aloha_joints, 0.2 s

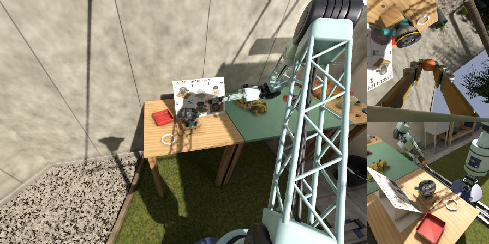R joints 34 55 92 62 95 64, 774 -145 272, 12 98 -18, -80 20 56, 32. Torso joints 162. Base. Camera 62 194 778, 73 -14 -67, -19 -98 0
[0.594, 0.961, 1.613, 1.075, 1.663, 1.109, 0.18, 0.162, 0.000, 0.000, 0.000]

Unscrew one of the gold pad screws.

[0.510, 0.947, 1.452, 0.909, 1.733, 1.292, 0.13, 0.162, 0.000, 0.000, 0.000]
